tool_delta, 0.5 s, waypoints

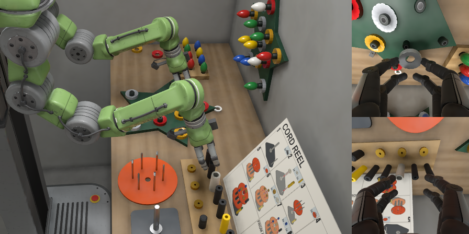R 150 907 832, 34 94 4, -12 0 99, 61, tips 18 -38 147, 18 38 147, -18 38 147, -18 -38 146. L 90 949 1227, 34 94 5, -12 0 99, 42, tips 18 28 147, 18 -30 147, -18 -14 143, -18 13 143. Base. Camera 1879, 4 67 74, 100 -6 0

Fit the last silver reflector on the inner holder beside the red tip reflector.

R500500500501500501501t500500500i500500500m500500500r500500500 L519489523501500500486t500493498i500510498m500494502r500506502 B500500500
